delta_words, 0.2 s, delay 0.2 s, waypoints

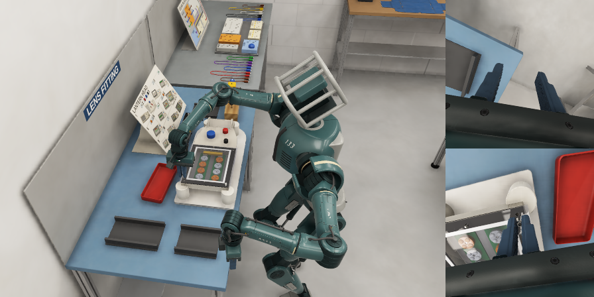R -199 1227 1163, 0 100 0, -99 0 16, 8. L 7 1190 727, -1 100 1, 7 1 -100, 50. Base. Camera 1364, -1 68 73, 100 2 0

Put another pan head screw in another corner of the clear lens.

R right 0 tipleft 1 close 8 L right 0 B500500500
